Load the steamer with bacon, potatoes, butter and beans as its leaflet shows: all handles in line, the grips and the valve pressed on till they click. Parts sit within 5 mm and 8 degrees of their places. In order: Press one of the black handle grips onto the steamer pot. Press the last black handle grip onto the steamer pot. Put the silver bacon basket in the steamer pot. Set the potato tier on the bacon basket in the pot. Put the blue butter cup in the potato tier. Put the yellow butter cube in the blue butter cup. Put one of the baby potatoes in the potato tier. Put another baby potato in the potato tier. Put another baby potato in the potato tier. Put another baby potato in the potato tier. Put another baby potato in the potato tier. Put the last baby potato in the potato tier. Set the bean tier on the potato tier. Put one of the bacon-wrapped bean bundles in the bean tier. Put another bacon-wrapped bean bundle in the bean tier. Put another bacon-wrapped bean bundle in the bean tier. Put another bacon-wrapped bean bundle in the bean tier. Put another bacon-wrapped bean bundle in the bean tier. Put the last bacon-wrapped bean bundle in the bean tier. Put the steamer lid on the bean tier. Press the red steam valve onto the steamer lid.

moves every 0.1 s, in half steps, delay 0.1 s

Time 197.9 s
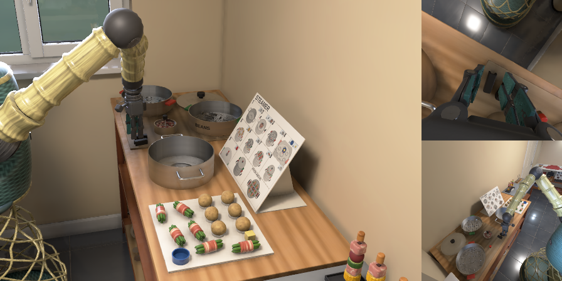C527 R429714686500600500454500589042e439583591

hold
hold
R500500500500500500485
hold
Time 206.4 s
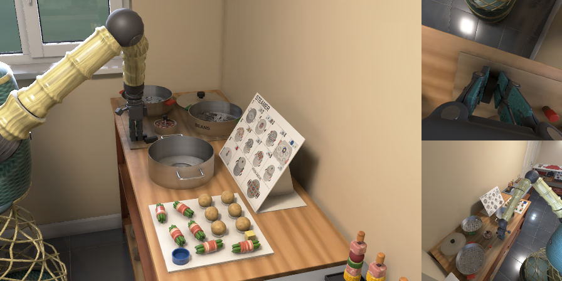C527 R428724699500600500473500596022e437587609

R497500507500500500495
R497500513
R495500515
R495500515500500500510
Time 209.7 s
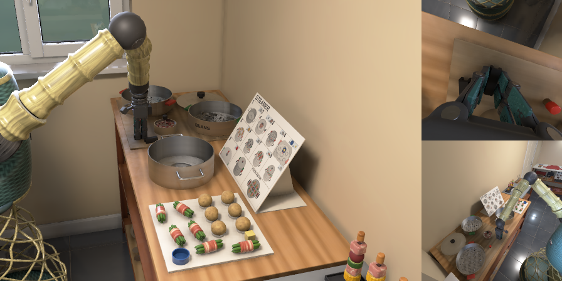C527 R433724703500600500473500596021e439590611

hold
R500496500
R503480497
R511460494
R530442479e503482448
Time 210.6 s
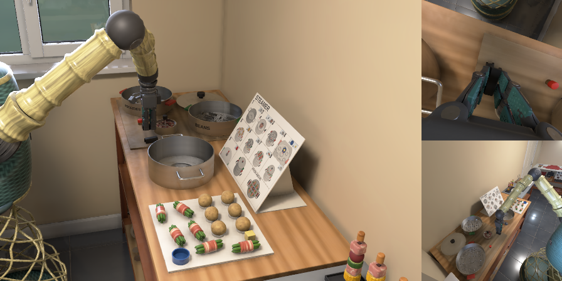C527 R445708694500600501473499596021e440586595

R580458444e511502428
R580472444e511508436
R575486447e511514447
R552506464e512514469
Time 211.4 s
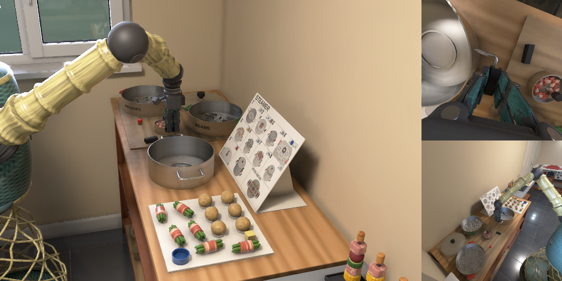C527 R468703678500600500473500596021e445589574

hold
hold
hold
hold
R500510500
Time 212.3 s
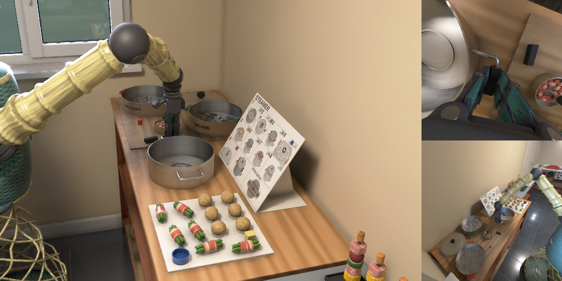C527 R468707678500600500473500596021e445590576

R500516500e507508503
R500516500e507510503
R500516500e505508505
R500522500e506508507
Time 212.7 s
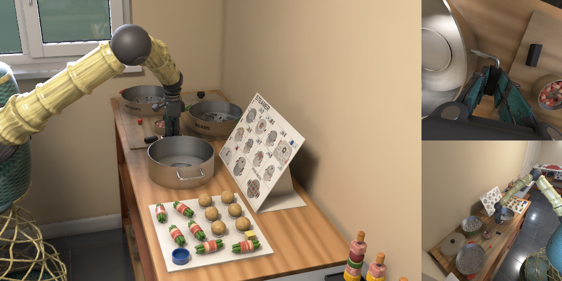C527 R468710678500600500473500596021e446591577

R500528500e506510509
R500530500e506512509
Re506510507
hold
hold
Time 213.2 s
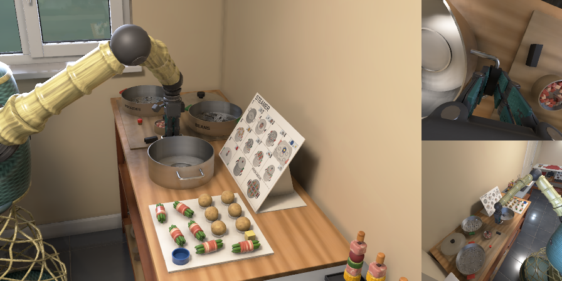C527 R468710678500600500473500596021e447592577

R500520500
R500514500
R500508500
R500502500500502500511
R500500500
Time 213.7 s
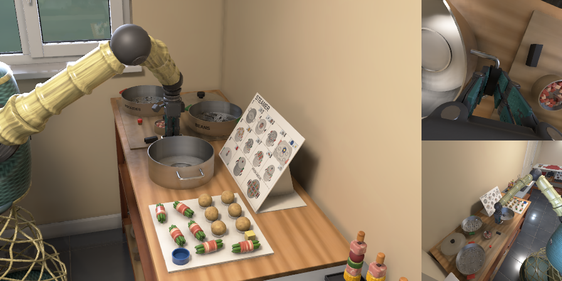C527 R468710678500600500473500596021e446591577

hold
hold
R498496502
R500484502e499498494
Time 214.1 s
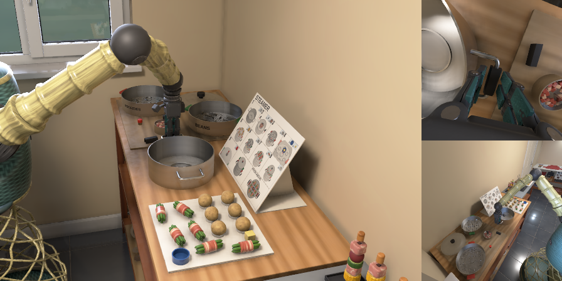C527 R468710678500600500473500596032e446591577

R497468503500498498500e494492489
R482450510500496498500
R464444524500492500510
R443462541500486500500
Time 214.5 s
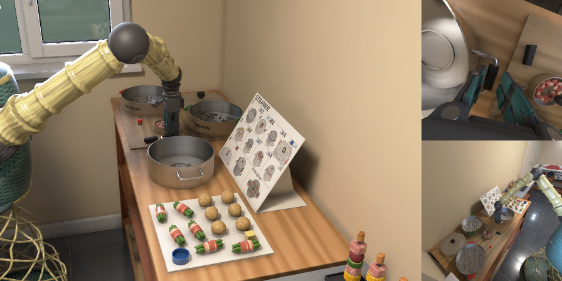C527 R467704679500600500472500596032e444589575

R429490550500482500500e490488541
R425518553498482500500e497500554
R430538547500484502500e500508559
R448554536500488502500e505516552
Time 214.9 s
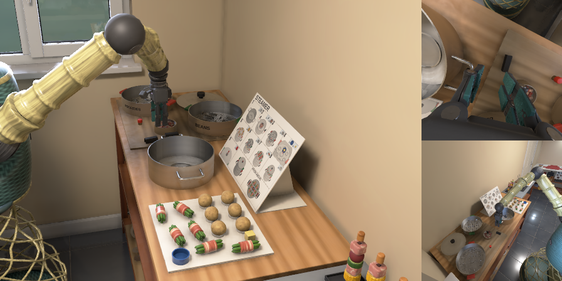C527 R453700688501600500461500592042e442585584

R468560521500492500500e509522543
R486550509e510520527
R493532504
R498514502
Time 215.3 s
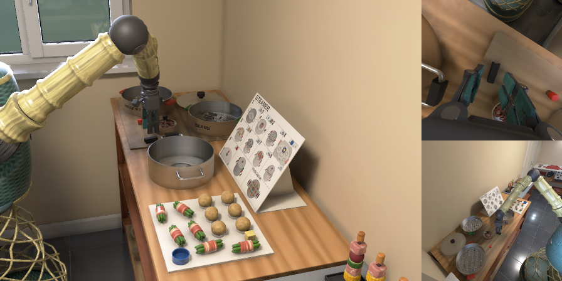C527 R445712694500600499455501589042e443589594

R500506500
hold
hold
R500500500
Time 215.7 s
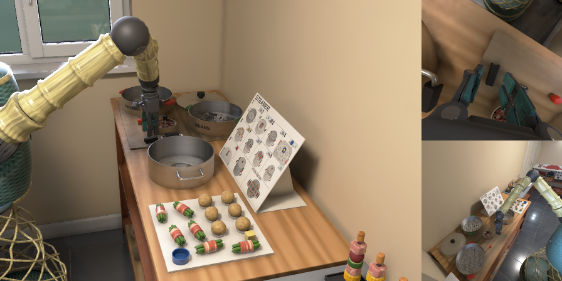C527 R445714694500600500455500589042e443590594

hold
R500502500
R500510502
R501522504
R501534504
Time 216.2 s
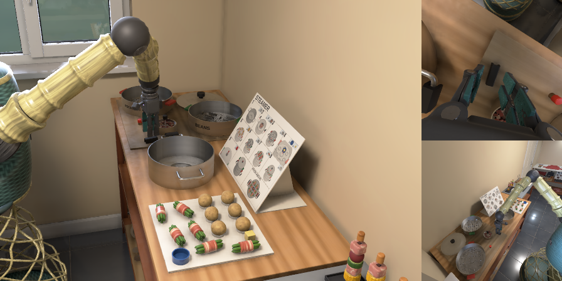C527 R445715694500600500455500589042e443590595

R498540502
R498534500e510518510
R498522500e511516504
R500510500e506508501
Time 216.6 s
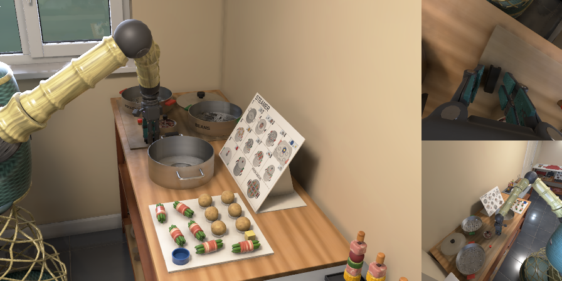C527 R445723695500600500455500589042e445594599

hold
hold
R498500500500500500467
R500500500
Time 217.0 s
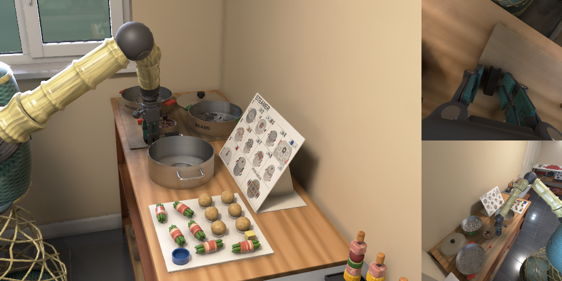C527 R445724695500600500455500589042e446595599

hold
hold
hold
hold
R500490500
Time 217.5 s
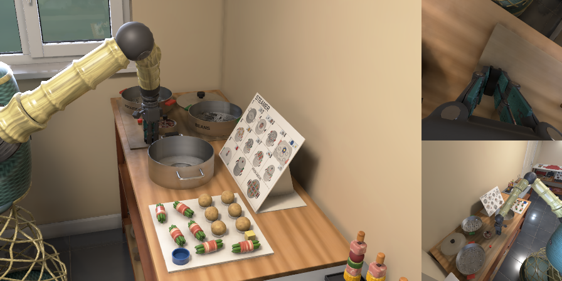C527 R445724695500600500455500589021e446595599

R500472500
R502448491
R510426478
R518416461500502500500e489468427
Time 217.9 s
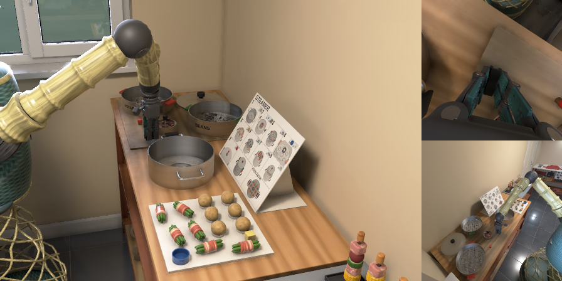C527 R445718694500600500455500589021e444592596

R527422443500504502500
R534434429500504502500
R538444420498504500500e490484406
R539454414498504498500e492492404
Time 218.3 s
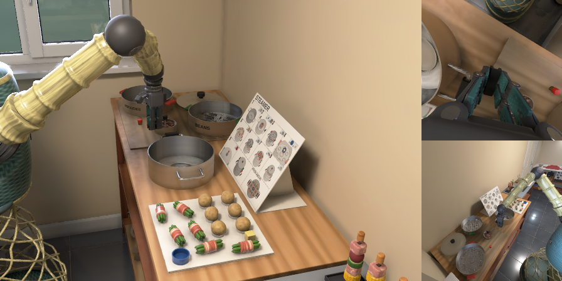C527 R451701682500600501457499590021e441585578

R541464412498506500500e490496404
R544472409498506500500e488502406
R544476407498506500500e488506406
R544480407e486510407
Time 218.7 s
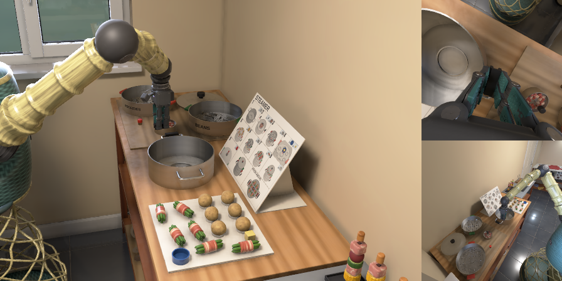C527 R460693663500600501461499592021e439585556

R544484407498504498500e485514409
R545488405498506498500e485520411
R547490404498506500500e484522414
R545494405498506500500e483524418
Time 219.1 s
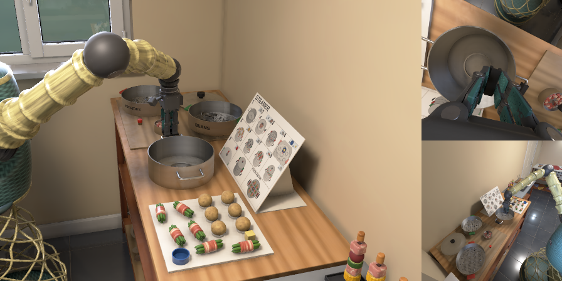C527 R469689643500600501464499593021e436588535

R545496405498506498500e481528420
R545498405498506498500e479532423
R545504405498506498500e480536426
R546514406498506498500e483540430
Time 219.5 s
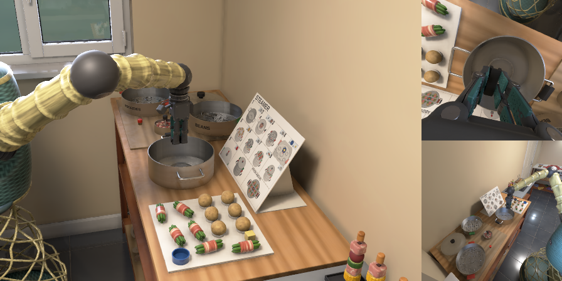C527 R479688622500600501468499595021e432595517

R546524408498504500500
R539538416498504500500
R533552434498504498500
R521556457498504498500e503536475
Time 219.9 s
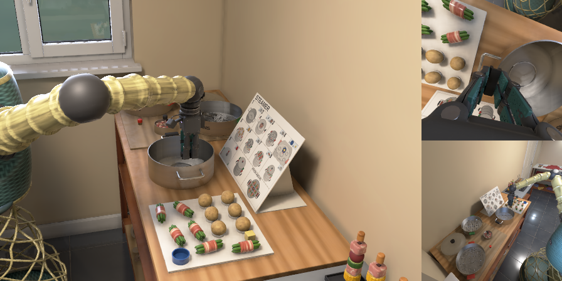C527 R488693602499600501471499596021e429604502

R510544479
R503528493
R500512500
hold
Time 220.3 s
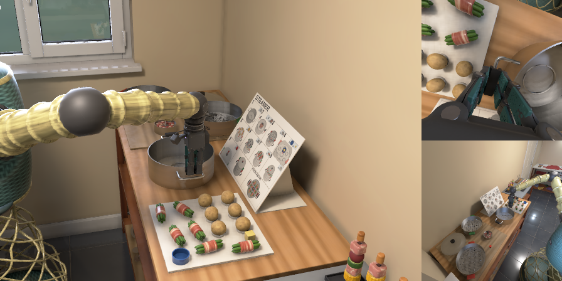C527 R491703596500600500473500596021e430609499

R498500500
hold
hold
hold
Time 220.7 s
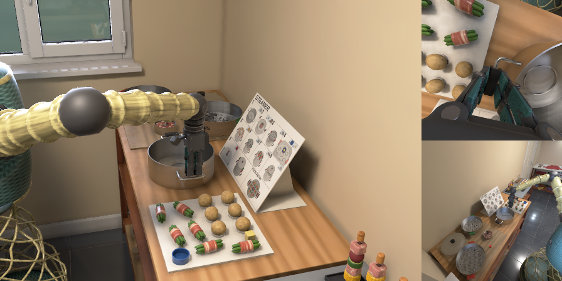C527 R491703596500600500473500596021e430609499

hold
hold
R498498502
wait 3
R497510503
R495520503
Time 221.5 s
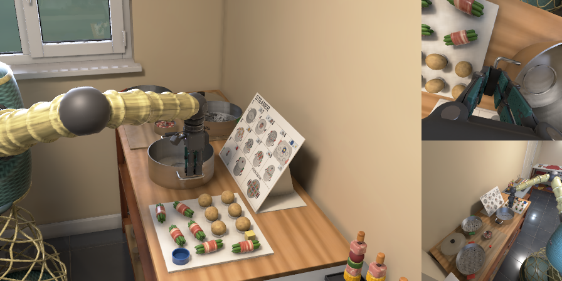C527 R491703596500600500473500596021e430609499

R497522503
R498520500
R500520500
R498518502
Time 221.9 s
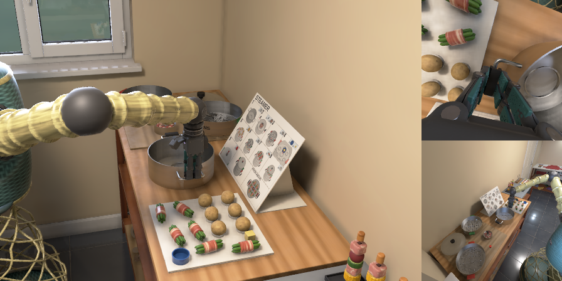C527 R490708596500600500473500596021e431610500

R500516502
R498514502e505512495
R498522502e507516496
R498528500e506510501
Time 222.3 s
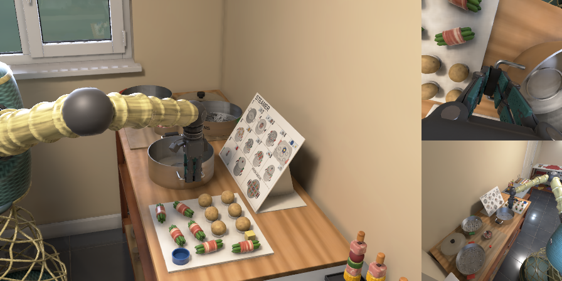C527 R490710596501600500473500596021e432611500

R500530500
hold
hold
R498532502
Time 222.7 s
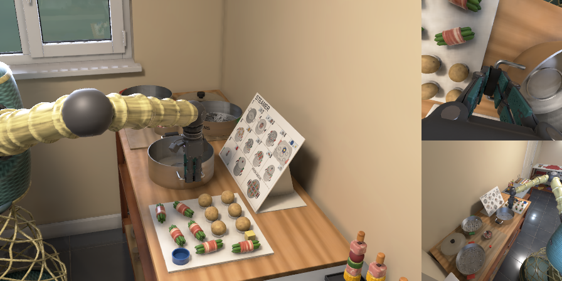C527 R490710596501600500473501596021e432611500

R499536504
hold
hold
R498528502
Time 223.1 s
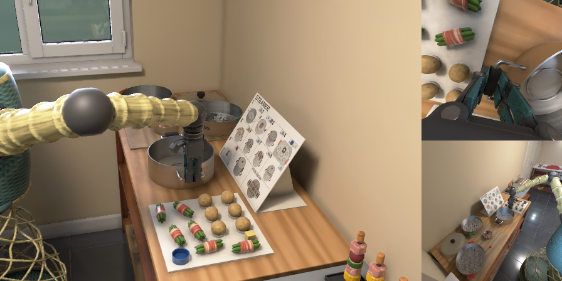C527 R490710596500600499473501596021e432611501

R498518502
R498508502
R498502502502500500511
R498500502
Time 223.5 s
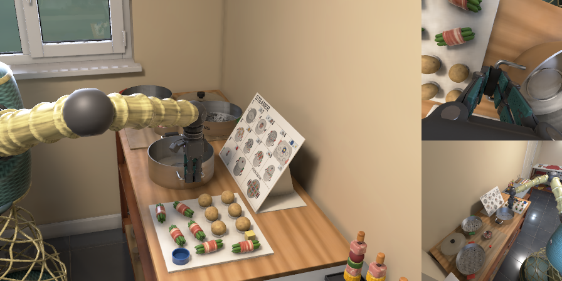C527 R490710596500600499473501596021e432611501

hold
hold
R500494500
R500480500
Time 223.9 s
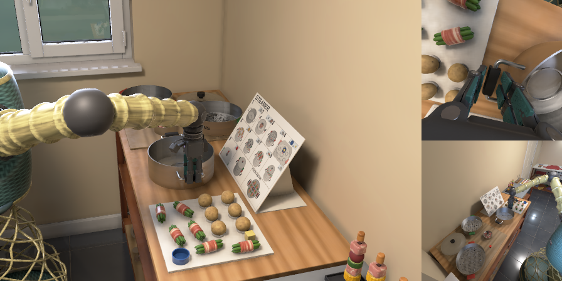C527 R490710596500600500473500596032e432611500

R499462504e493494495
R494438522500496500500e493482506
R488426541500494500500e497466523
R482434567500492500500e506454546
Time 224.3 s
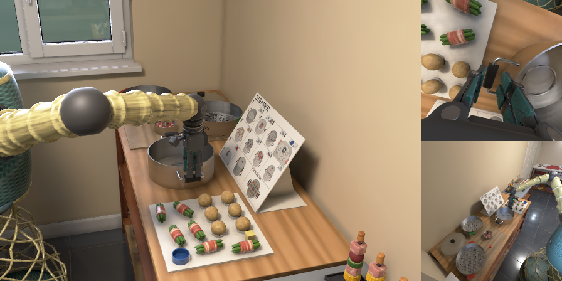C527 R490702598500600500472500596032e430609500

R476450587500488500512e516452564
R474468598500486500500e522456575
R472480600500486502500e523462579
R471486602500486502500e526468582
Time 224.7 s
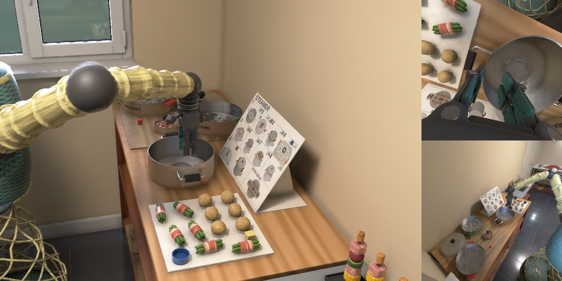C527 R486691615501600500464500593045e433598513

R473490602500486500500e524472583
R473496602502486500500e522476585
R473500602502486500500e522482585
R473500604502486500500e521486588
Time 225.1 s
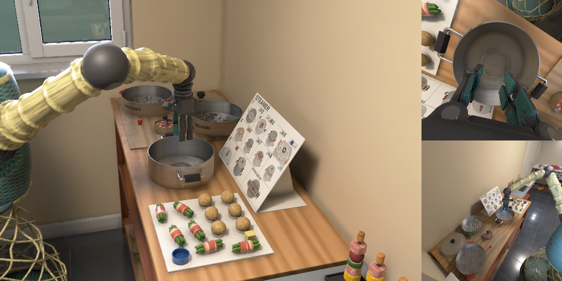C527 R480688637500600499454500589044e438592532

R471502604502484500500e519488590
R471504604502484500500e517492590
R473504602502486500500e515496591
R475506602502486502500e513500591
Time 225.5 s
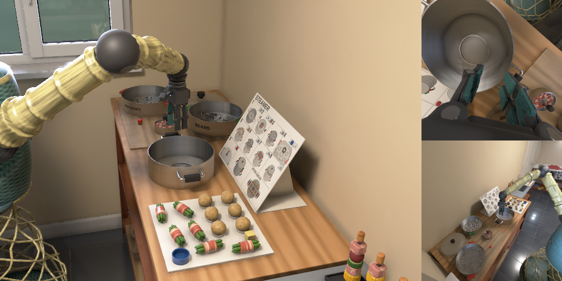C527 R474689660500600500444501583044e442588552

R473506602502486502500e511502592
R473508602500486500500e509506592
R473510602500486500500e507510592
R473510602502486500500e505512591
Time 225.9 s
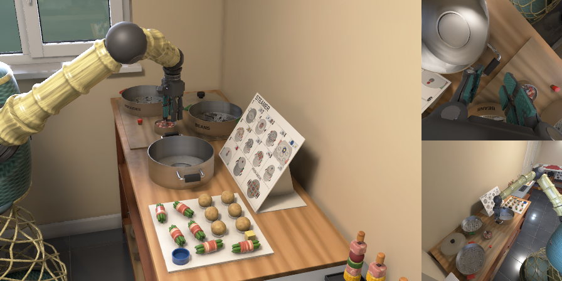C527 R468690682500600500436500577044e444589573

R473512602502486500500e503514589
R472516600502486500500e501518592
R474520600502486500500e499522590
R476524591502488500500e497526584
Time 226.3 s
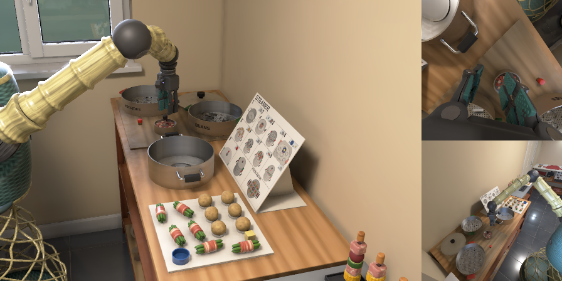C527 R462693704500600500428500569044e445592594

R480528578502490500500e497528574
R486526552502492500500e498522549
R493522526e501516526
R500514508
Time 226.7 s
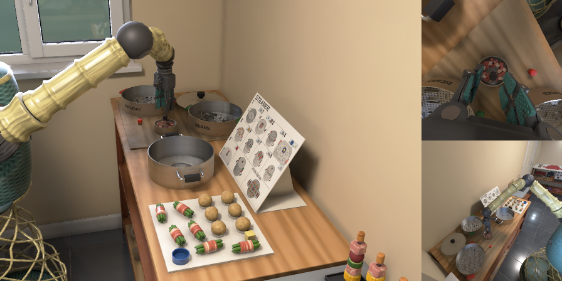C527 R457698721499600500423500563044e444597610

R500508500
hold
hold
hold
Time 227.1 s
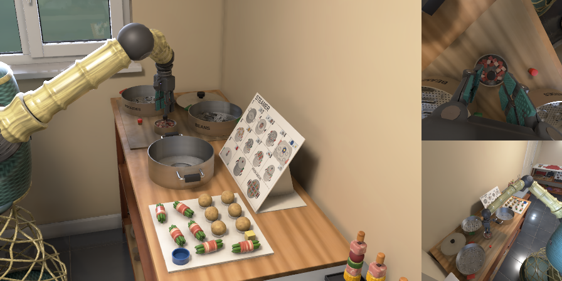C527 R457701722500600500422500563044e444599611

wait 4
R500500500
hold
hold
R500512502
R503524503
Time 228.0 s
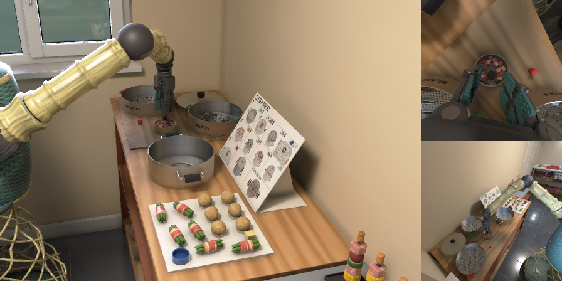C527 R457701722500600500422499563044e444599611

R503536503
R501540504500500498500e507520513
R500536502
R500526500
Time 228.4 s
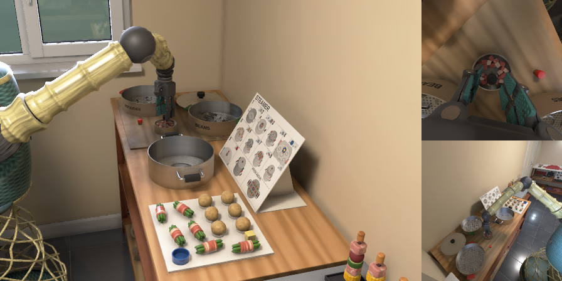C527 R458709723500600500422500563044e446602614

hold
hold
R500498500500500500468
R500500500
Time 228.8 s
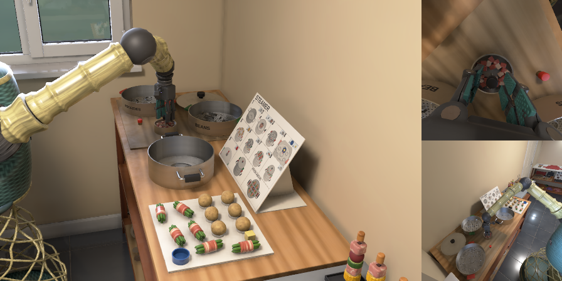C527 R458711723500600500422500563044e446603614

hold
hold
R500498500
R500480500
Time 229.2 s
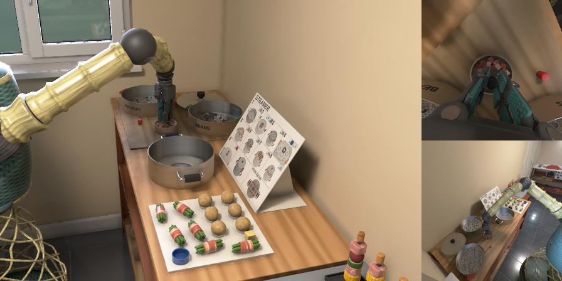C527 R458711723500600500422500563019e446603614

R499456496500500500492
R503426483e493468467
R507410466e493460448
R514412442e495458429
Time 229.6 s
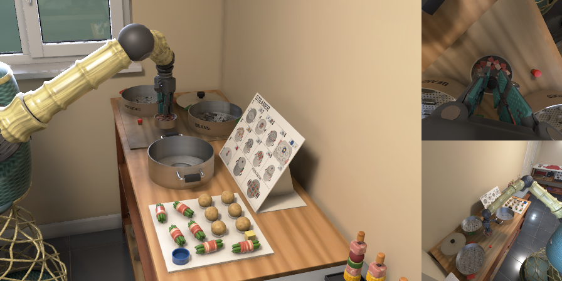C527 R459700720500600500423500563019e445599611

R518426423e496462415
R524442409e500470406
R524456401e502478402
R525470397e501486398
